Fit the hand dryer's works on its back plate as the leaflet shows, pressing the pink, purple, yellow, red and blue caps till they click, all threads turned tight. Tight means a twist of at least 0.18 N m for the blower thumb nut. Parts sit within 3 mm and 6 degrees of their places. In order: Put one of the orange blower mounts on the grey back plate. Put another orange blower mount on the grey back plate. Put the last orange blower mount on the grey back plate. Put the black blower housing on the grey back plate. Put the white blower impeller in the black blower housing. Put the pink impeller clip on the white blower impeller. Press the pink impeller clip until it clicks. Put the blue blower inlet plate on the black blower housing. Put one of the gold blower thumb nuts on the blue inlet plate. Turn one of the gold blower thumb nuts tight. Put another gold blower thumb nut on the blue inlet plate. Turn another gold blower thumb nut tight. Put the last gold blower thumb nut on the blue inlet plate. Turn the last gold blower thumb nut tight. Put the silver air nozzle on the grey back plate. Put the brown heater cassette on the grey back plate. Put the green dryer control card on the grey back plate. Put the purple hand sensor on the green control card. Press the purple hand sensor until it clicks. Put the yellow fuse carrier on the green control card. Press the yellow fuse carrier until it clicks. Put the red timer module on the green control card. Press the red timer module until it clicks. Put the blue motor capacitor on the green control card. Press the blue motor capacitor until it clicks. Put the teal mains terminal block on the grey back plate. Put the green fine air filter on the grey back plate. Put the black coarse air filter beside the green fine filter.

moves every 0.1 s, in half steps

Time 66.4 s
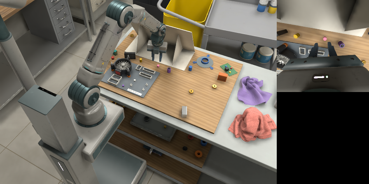C550 R520782545500600500597500474032e475665494

R518542503500516500500
R504526500502504498500
R500508500
R498500500
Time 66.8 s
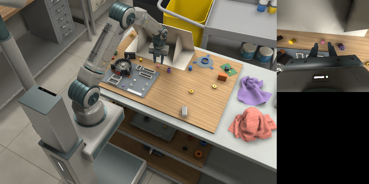C550 R521787545500600501595500470032e477669497

hold
hold
hold
R500516500
R500532498498498500500
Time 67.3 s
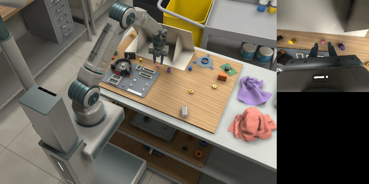C550 R521788545500600501596500471032e478669497

R500536500
R500530500500500500500
R500518500
hold
